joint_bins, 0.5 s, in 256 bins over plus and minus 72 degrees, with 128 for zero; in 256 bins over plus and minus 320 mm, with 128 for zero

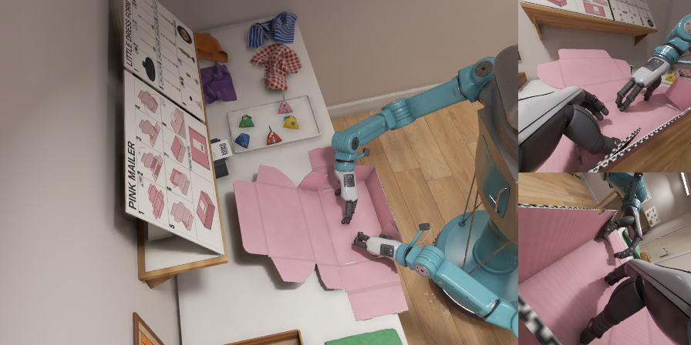R joints 69 14 -41 80 66 -78 -56, 615 -31 794, 27 4 -96, -5 100 3, 96, tips 13 -10 124, 19 102 125, 4 100 126. L joints 46 47 -40 116 53 -42 53, 555 102 813, 4 -70 -72, -98 12 -17, 49, tips 15 -16 125, 21 -80 125, 4 -79 125. Torso joints 157. Base. Camera 821 822 2213, 3 -59 -80, -98 12 -12

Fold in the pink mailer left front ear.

128 128 128 128 128 128 128 216 128 128 128 128 128 128 128 129 128 126 137 136 122 138 134 127 134 128 128 128 128 128 128 128 128 128 128 128 128 128
